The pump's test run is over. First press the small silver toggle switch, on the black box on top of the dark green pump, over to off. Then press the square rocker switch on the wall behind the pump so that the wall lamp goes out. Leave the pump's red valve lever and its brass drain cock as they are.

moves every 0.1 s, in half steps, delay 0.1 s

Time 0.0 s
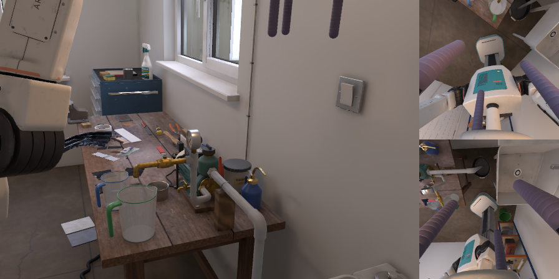C519 R539506429500600500592500461116e444459409 L406501470500600500592500461116e316472487

R496498499 L496498499
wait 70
L501514509499498496461
L509530522499498491460
L518550538497496486460
L524564551495494483460
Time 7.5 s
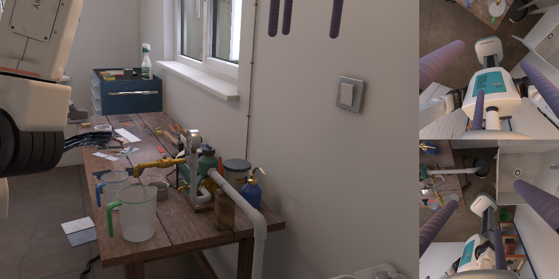C519 R539506429500600500592500461116e444459409 L408505473504600499593496463102e314477494

L526574556496494482460
L528576557497494480460
L530576558497494480460
L530576558497494478467
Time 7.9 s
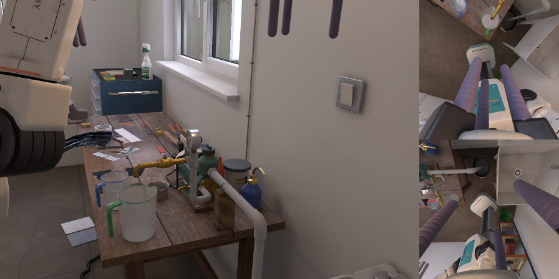C519 R539506429500600500592500461116e444459409 L415522486518598496593482468026e311491507

L528576559497494478500
L528576559495494479500
L529576560495494479500
L529576561497492478500
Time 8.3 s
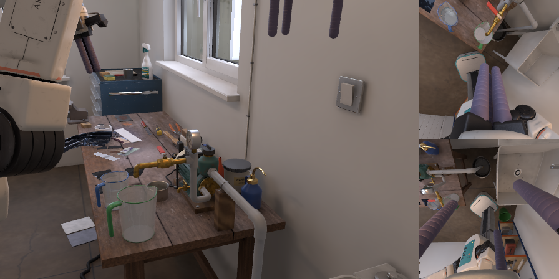C519 R539506429500600500592500461116e444459409 L423540500533594494590466473008e306507516

L529574561497492478500
L529574560497494478500
L529574560497494480500
L529574561497492480500
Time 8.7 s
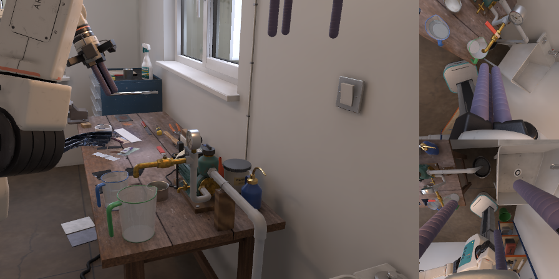C519 R539506429500600500592500461116e444459408 L429555512547588493586453478008e303519521

L528574563497492478500
L529576561497492478500
L529574561497492478500
L529574561497494478500e500582506
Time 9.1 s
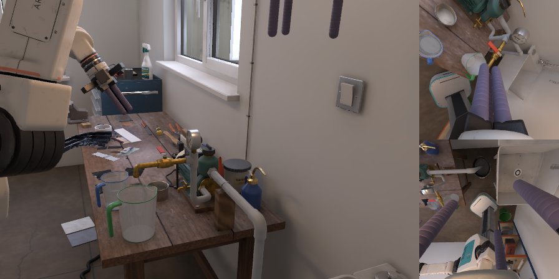C519 R539506429500600500592500461116e444459408 L437575527561579494577438485008e301539525

L528574563497494478500e501584503
L528574563497492480500e504578499
L529572561497492480500e514578497
L531572562497492478500e517578493
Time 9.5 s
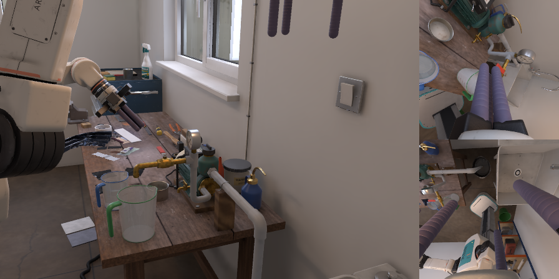C519 R539506429500600500592500461116e444460408 L443590539572570494569428490008e301552525

L531574562497492478500
L531574560497492478500
L538572552498494482500
L548566543499494485500
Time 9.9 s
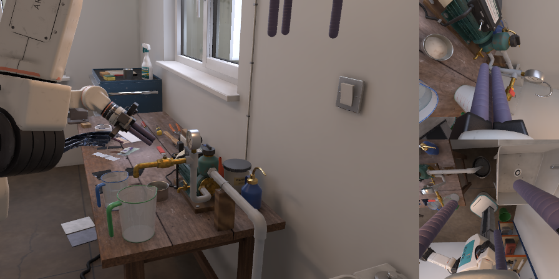C519 R539506429500600500592500461116e444459408 L451607553582557496557418496008e306568523

L559558530500496489500
L564552517500496494500
L556536505
L540522500
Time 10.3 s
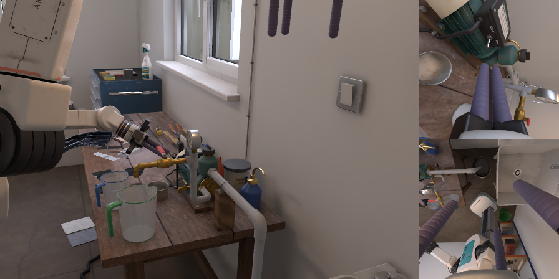C519 R539506429500600500592500461116e444459408 L464621560586551497551414499008e320580519

L520508499
L503500499501500498500
hold
hold
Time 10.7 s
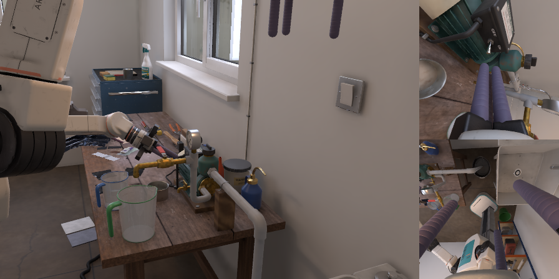C519 R539506429500600500592500461116e444459408 L469624560587550498550413499008e326582517

L499496497
hold
L499494497
L497492497
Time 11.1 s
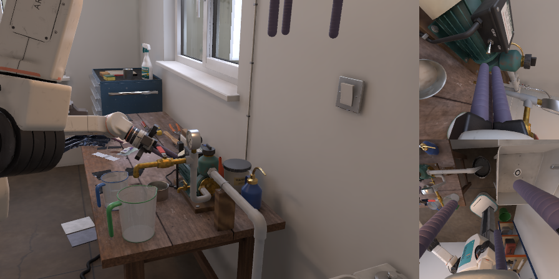C519 R539506429500600500592500461116e444459408 L469624560587550498550413499008e326582517

hold
hold
L497498497
hold
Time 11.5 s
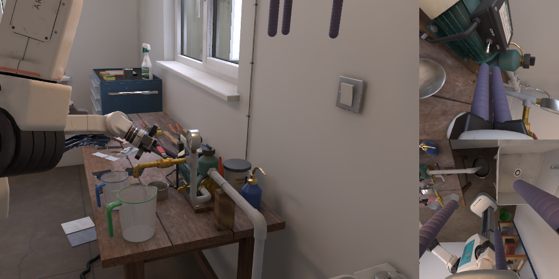C519 R539506429500600500592500461116e444459408 L469624560587550498550413499008e326582518

hold
hold
hold
hold
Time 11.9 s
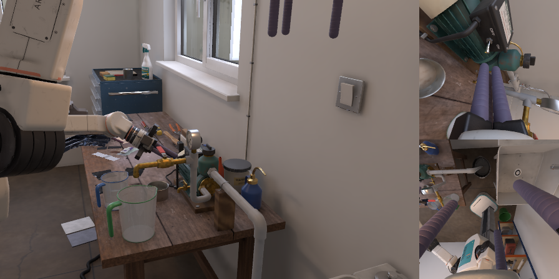C519 R539506429500600500592500461116e444459408 L469624560587550498550413499008e326582518

hold
hold
hold
hold
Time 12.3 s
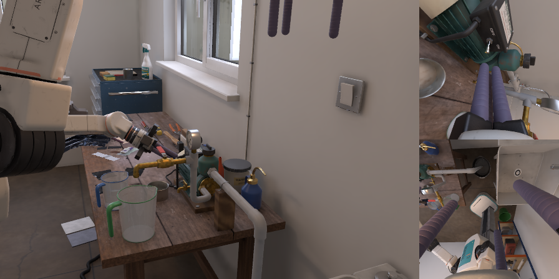C519 R539506429500600500592500461116e444459408 L469624560587550498550413499008e326582518

hold
hold
hold
hold
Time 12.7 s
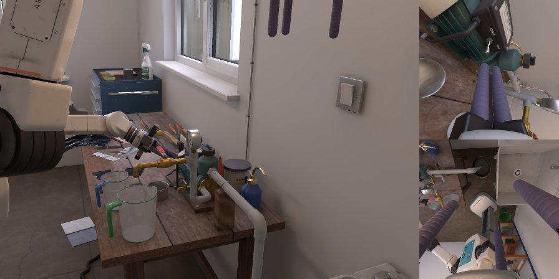C519 R539506429500600500592500461116e444459408 L469624560587550498550413499008e326582518

hold
hold
hold
hold
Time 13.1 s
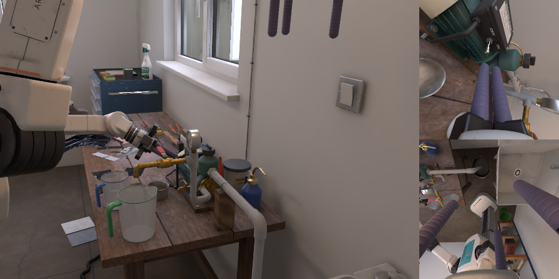C519 R539506429500600500592500461116e444459408 L469624560587550498550413499008e326582518

hold
hold
hold
hold
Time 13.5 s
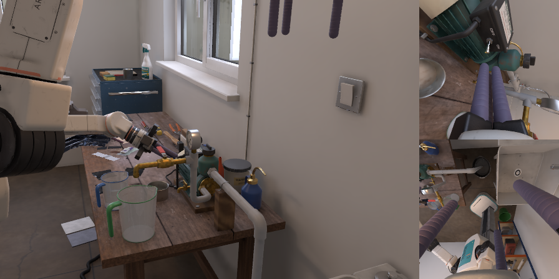C519 R539506429500600500592500461116e444459408 L469624560587550498550413499009e326582518

hold
hold
hold
hold
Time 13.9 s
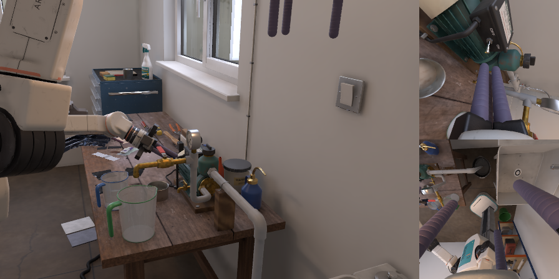C519 R539506429500600500592500461116e444459408 L469624560587550498550413499009e326582518

hold
hold
hold
hold
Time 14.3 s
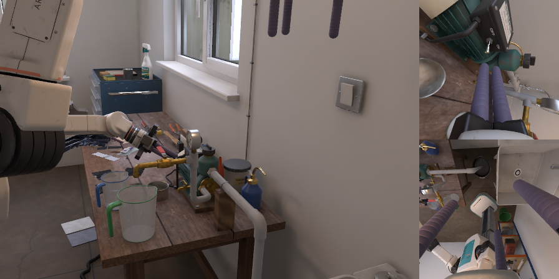C519 R539506429500600500592500461116e444459408 L469624560587550498550413499009e326582518

hold
hold
hold
hold
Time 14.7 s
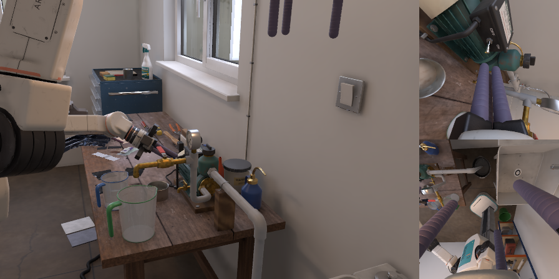C519 R539506429500600500592500461116e444459408 L469624560587550498550413499009e326582518

hold
hold
hold
hold
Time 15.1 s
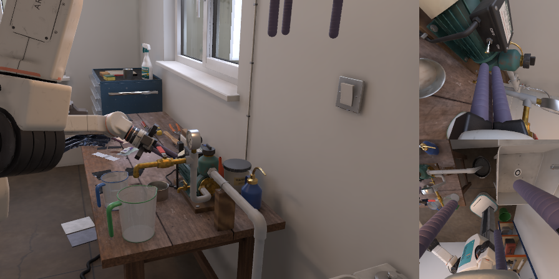C519 R539506429500600500592500461116e444459408 L469624560587550498550413499009e326582518

hold
hold
hold
hold
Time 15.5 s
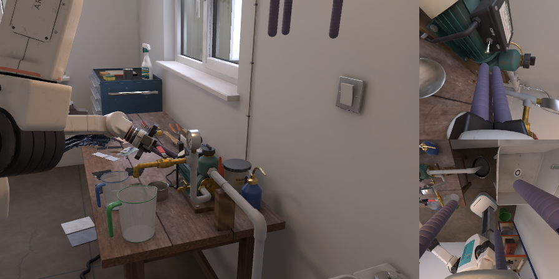C519 R539506429500600500592500461116e444459408 L469624560587550498550413499009e326582518

hold
hold
hold
hold
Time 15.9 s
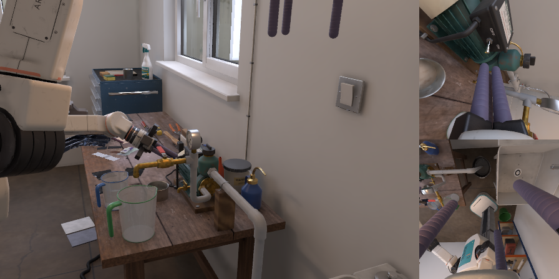C519 R539506429500600500592500461116e444459408 L469624560587550498550413499009e326582518

hold
hold
hold
hold
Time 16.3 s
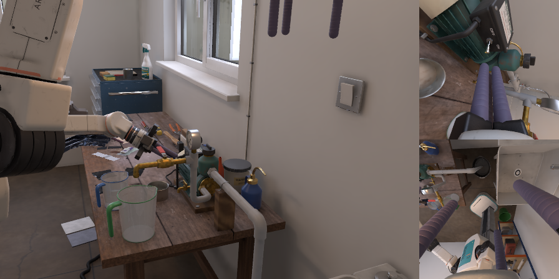C519 R539506429500600500592500461116e444459408 L469624560587550498550413499009e326582518

hold
hold
hold
hold
